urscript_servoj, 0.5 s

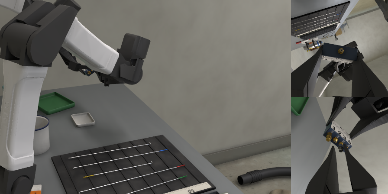R joints 29 15 113 -13 37 71, 371 53 176, 10 96 -26, 6 25 97, 17. L joints 15 -18 129 19 45 -66, 370 119 161, 33 -83 -45, 86 6 51, 54. Camera 40 -922 536, 41 82 -40, 90 -43 5
servoj([0.4979, 0.2611, 1.9708, -0.2219, 0.6450, 1.2444]) # right
rq_move(197) # right
servoj([0.2667, -0.3176, 2.2535, 0.3288, 0.7787, -1.1484]) # left
rq_move(70) # left

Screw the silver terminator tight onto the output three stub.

servoj([0.5416, 0.1745, 1.9211, -0.1017, 0.6886, 0.2661]) # right
rq_move(104) # left
